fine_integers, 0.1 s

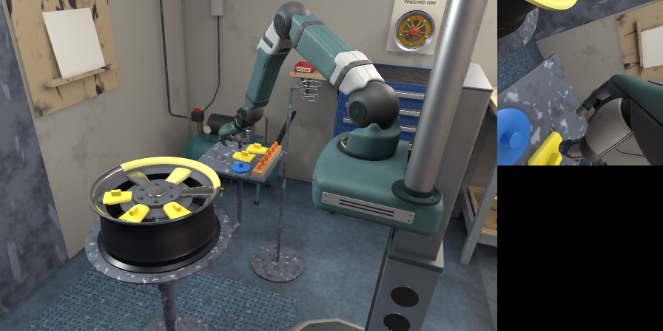R 582 -336 86, 2 -51 -86, 100 4 0, 27, tips 15 17 124, 15 77 125, 6 43 74. Base. Camera 1 873 698, 34 -82 -46, -92 -40 2
58241,-33574,8592,18794,19569,-5098,2747,1458,1741,12443,1478,7653,12549,630,4323,7382,0,0,0

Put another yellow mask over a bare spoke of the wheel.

56634,-36853,8122,19270,19072,-5331,2727,1457,1721,12442,1478,7719,12545,631,4352,7363,0,0,1
